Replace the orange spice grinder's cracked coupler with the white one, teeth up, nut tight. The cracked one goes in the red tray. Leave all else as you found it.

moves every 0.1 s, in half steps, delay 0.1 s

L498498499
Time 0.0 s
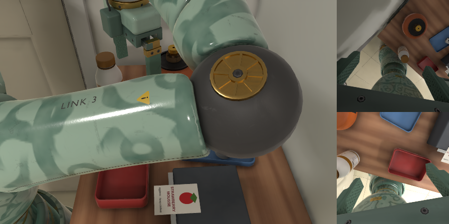C544 R486578358500600501553501415110e515541294 L477515433500600500554500416110e416498423

L498496499
R498500499e498498499 L498490499e498492495
R498500499e497494496 L496484498e498484490
Re496490495 L495476497e500480487
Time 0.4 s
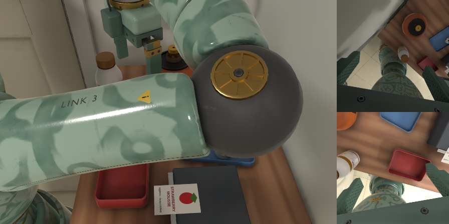C544 R486578358500600501553501415110e515541294 L477514433500600500554500416110e416497422

R498502499e494488495 L496470498e506480485
Re493484492 L498466499e509478487
Re493484492 L498462499501500498500e507476488
Re493482492 L494456495502500496500e498466487
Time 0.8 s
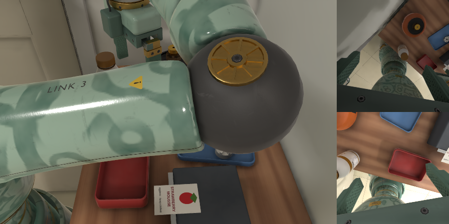C544 R486578358500600501553501415110e514538293 L477507433500600500554500416110e417492419

R498500499e491480491 L485446490502500496500e487456486
Re491480491 L480440487502500496500e482452486
Re490482493 L481440488503500495500e481450488
R499498497e492482494 L482444491e481452490
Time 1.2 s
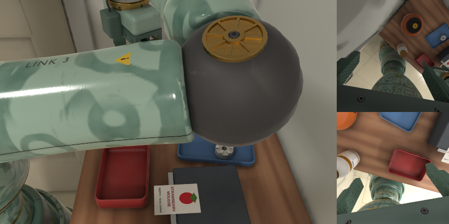C544 R486578358500600500553500415110e512534291 L474496431503600502554500416110e415484416

Re492482494 L484450492504500497500e482458491
Re494484495 L487458491e487464491
Re495488497 L489466492501500498500e490472493
L491474495e491480495
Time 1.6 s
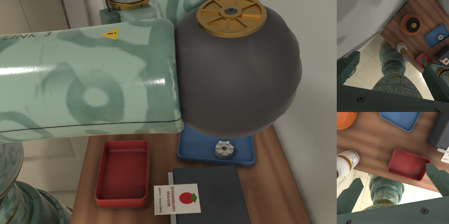C544 R486578358500600500553500415110e511530290 L471486429504600503554501416110e411475414

R497498501 L495486497e495488497
Le496496498
hold
hold
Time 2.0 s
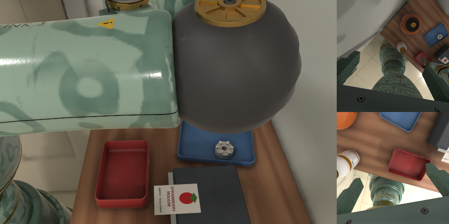C544 R486578358500600500553500415110e510529290 L470484429505600503554500416110e410472414

hold
R505502516500534500460
R511506535500570500460
R515510544501584498460
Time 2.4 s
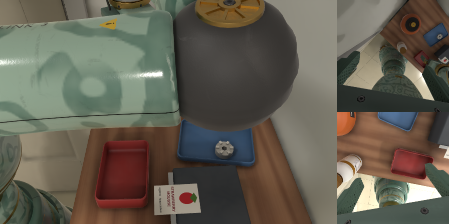C544 R487579360500600500538501408092e510529291 L470483428505600503554500416110e410472414

R513510543501584498476
R513510543501584498500 L498498499
R513510543501586498500e497528539 L498498499501500498500
R513510541500586500500e496530538
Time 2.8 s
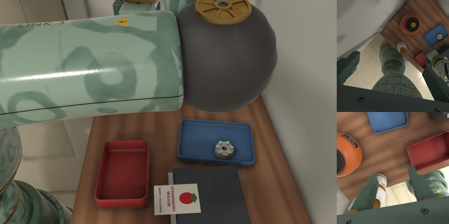C544 R490581369500600500477500403053e510533299 L470483428505600503554500416110e411472413

R512510542500584500500e495526540
R513510543501584498500e493522539 L498498499
R513510543501584498500e491522538
R514508541501584498500e489524537
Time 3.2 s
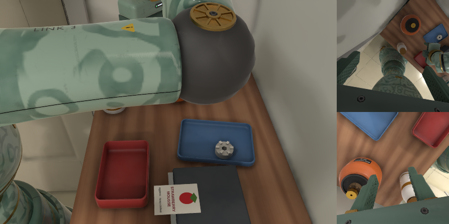C544 R493583379500600500424500435053e509539308 L470484429506600504554500416110e410472414

R513508541501584498500
R512510542501586498500
R513510543501586498500e488510536
R513510543501584498500e487506538
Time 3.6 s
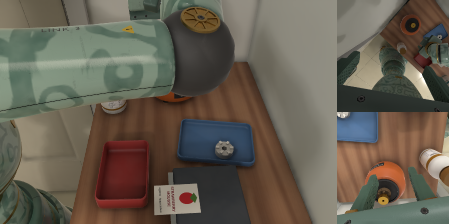C544 R496586388500600499400500492053e507543317 L470483429506600504554500416110e410472414

R514510541501584498500e487500538
R513510541501584498500e485498537
R512508542501584498500e484496539
R512508542501586498500e481498540
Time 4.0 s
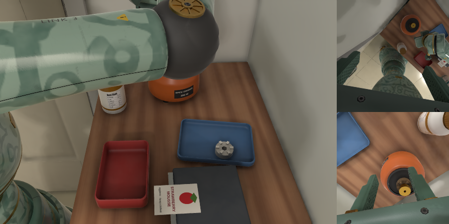C544 R499588397500600499414500551053e504544325 L470483429506600504554500416110e410472414

R513510543501586498500e480498539
R514510541501584498500e478498543
R514510541501584498500e476498542
R514510541501584498500e473496542
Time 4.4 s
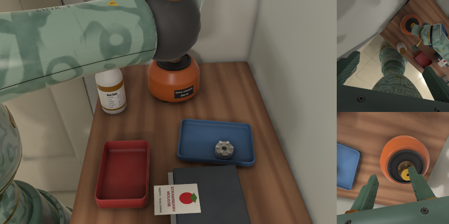C544 R502590406499600499461501592053e499543334 L470483429506600504554500416110e410472414

R512508538501576498500e474492541
R506504523501548498500
hold
R500498500
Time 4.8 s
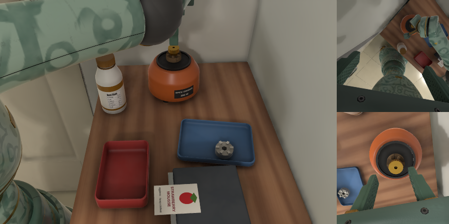C544 R504592412499600499505501600053e494542341 L470484429506600504554500416110e410472414

hold
R500500500500506500500
R499506502500536500500
R496512503501568498500
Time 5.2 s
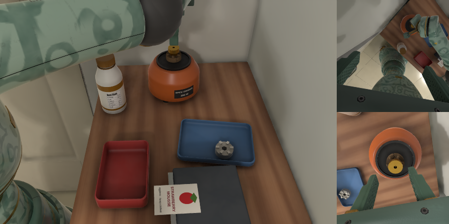C544 R505592412499600499509501600053e494542341 L470483429506600504554500416110e410472414

R495516504501584498500e496510503
R498518504501586498500e496504503
R498516504500586500500e496508503
R496516503500588500500e496510503
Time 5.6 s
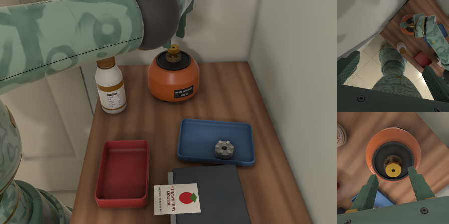C544 R504596413500600500564500577053e493544342 L470483429506600504554500416110e410471414

R499516502500588500500e497510501
R500516500501588498500e497512501
R497518501501588498500e498510499
R497516501501582498500
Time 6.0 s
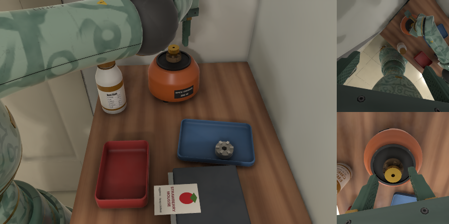C544 R504600414500600500597500523053e492547342 L470483429506600504554500416110e410472414

R500510500500552500500
hold
hold
hold
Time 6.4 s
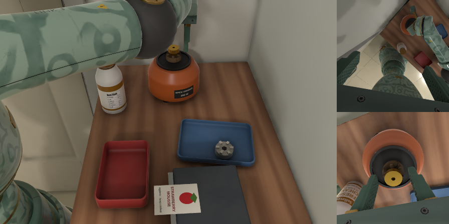C544 R504601414500600500600500492053e492548343 L470483429506600504554500416110e410472414

hold
R498498499500500500469
hold
hold
hold
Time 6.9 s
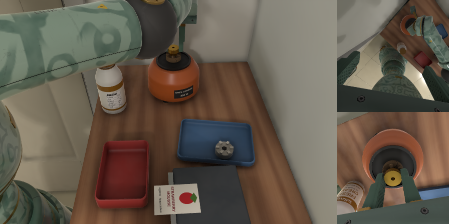C544 R504601414499600500600501492028e492548343 L470483429506600504554500416110e410472414

hold
R498500499500500500494
R498500499500492500500
R498500499500454500500
R498500499500412500500
R498498499500390500500
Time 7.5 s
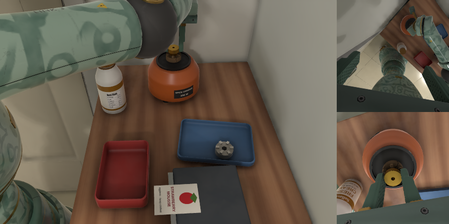C544 R504601414499600500600501505028e492548343 L470483429506600504554500416110e410472414

R498498499499386502500
R498498499499386502500
R500498500499386502500
R501498498499386502500
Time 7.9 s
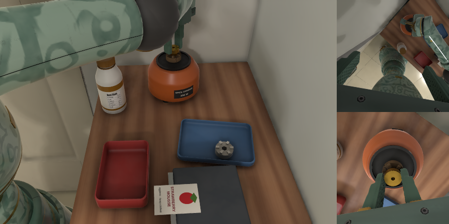C544 R504601414500600500565500576028e493544342 L470483429506600504554500416110e410472414

R501498498497386501500
R500500500498386499500
R500500500498386499500
R500500500500388500500
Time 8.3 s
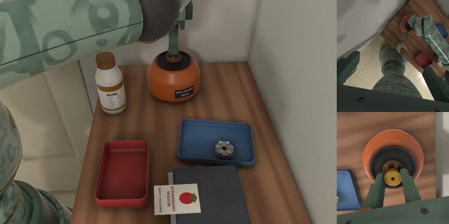C544 R504601414500600500487500599028e493541343 L470483428506600504554500416110e410472414

R500498500499386502500
R500498500498386499500
R500498500498386499500e499496502
R500498500500386500500
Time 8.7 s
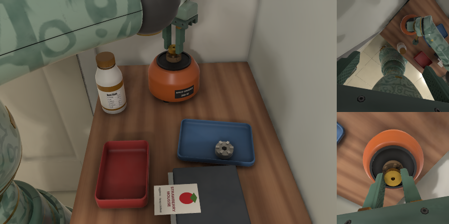C544 R504601414500600499418500557028e493538343 L470483428506600504554500416110e410472414

R500500500500386500500
R499500502500386500500
R499498502500386500500
R497498501500386500500
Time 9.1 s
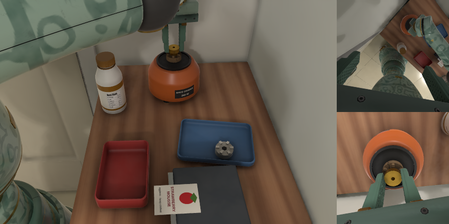C544 R504601413500600500403500478028e493537343 L470483428506600504554500416110e410472414

R497498501500386500500
R497498501499386502500
R497498501497386501500
R496498500498388499500
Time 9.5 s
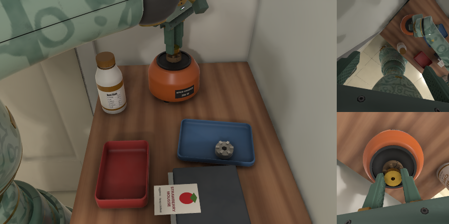C544 R504601414500600501451501413028e493535343 L470484429506600504554500416110e410472414

R496498498500394500500
R496498498499432502500
hold
R497498501498496499500
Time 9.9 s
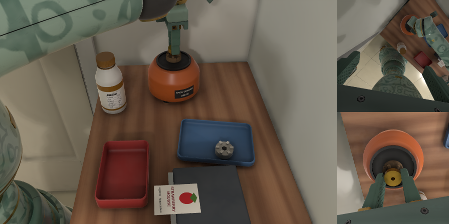C544 R504601414500600501519501402028e493533343 L470484429506600504554500416110e410472414

hold
hold
R498498499500500500510
hold
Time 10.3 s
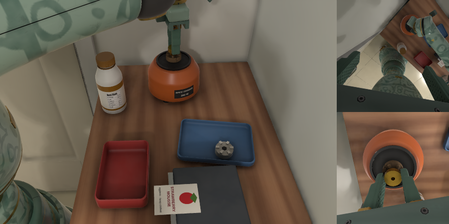C544 R504601414500600501521501402028e493533343 L470483429506600504554500416110e410472414

hold
hold
R500500500500508500500
R498500499500548500500
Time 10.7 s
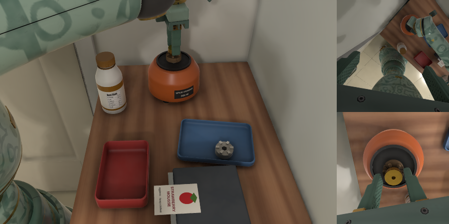C544 R504601414500600501520501402038e493533343 L470483429506600504554500416110e410472414

R498498499500590500500
R498498499500610500500
R500500500501612498500e501514498
R500500500501612498500
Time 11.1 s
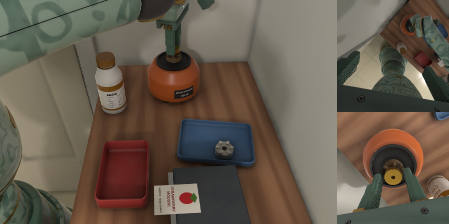C544 R504601414500600500458500409038e493534343 L470483429506600504554500416110e410472414

R499500497501614498500
R499498497501614498500
R498498499501614498500
R500500500500614500500
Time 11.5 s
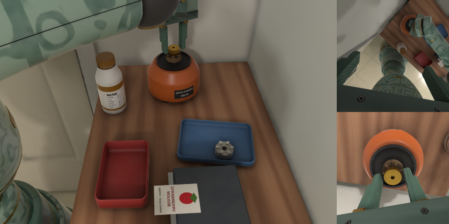C544 R504601414501600500405501470038e493536343 L470483429506600504554500416110e410472414

R500500500500614500500
R498500499501614498500
R498498499501614498500
R498498499501614498500
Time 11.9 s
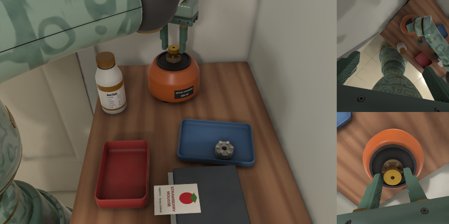C544 R504601414500600499414501550038e493538343 L470483429506600504554500416110e410472414

R498500499501614498500e500516500
R498500499501612498500
R500500500500612500500
R500500500500614500500
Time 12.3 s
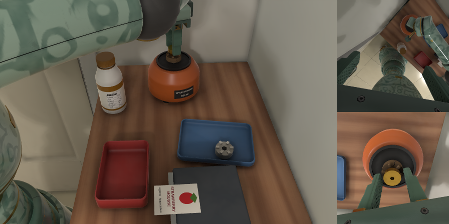C544 R504601414500600499479501598038e493541343 L470483429506600504554500416110e410471414

R498498499501614498500
R498498499501614498500
R498500499500614500500
R498500499500614500500
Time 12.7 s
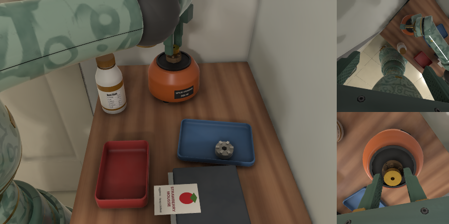C544 R504601414499600500558500581038e493543342 L470483429506600504554500416110e410472414

R500500500501614498500e498520499
R500500500501614498500
R498498499500606500500
R498498499500566500500
